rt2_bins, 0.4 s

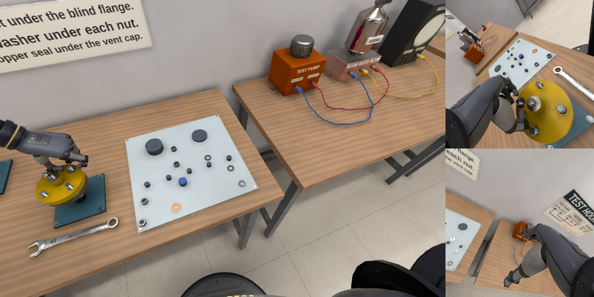R 479 -292 509, 0 0 -100, 100 0 0, 96, tips 15 -12 123, 21 106 124, 4 106 125, -13 107 122, -28 104 102. L 501 351 106, 0 0 -100, -4 100 0, 20, tips 17 -23 107, 17 -71 108, 6 -44 74, -10 -41 62, -22 -40 57. Camera 124 -13 603, 60 -10 -79, -17 -99 0

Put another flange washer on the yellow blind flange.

0 128 128 128 128 128 128 0 128 128 128 128 128 128 128 128 128 128 128 128 128 128 128 129 123 139 128 128 128 202 128 128 128 128 128 128 128 128 128 128 128 130 128 128 129
